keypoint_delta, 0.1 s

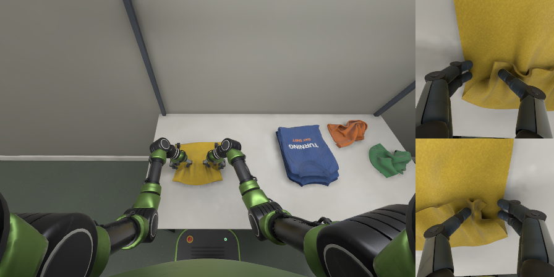R 38 918 398, 0 100 0, 100 0 -2, 46, tips 0 -33 145, 12 30 146, -12 30 146. L -152 918 398, 0 100 0, 100 0 2, 45, tips 0 33 145, 12 -29 147, -12 -30 147. Base. Head 0 57. Camera 1739, 0 84 54, 100 0 0

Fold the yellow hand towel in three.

R500501500496500500505500500t500498500i500498500m500498500 L500501500505500500496500500t500503500i500501499m500501499 B500500500
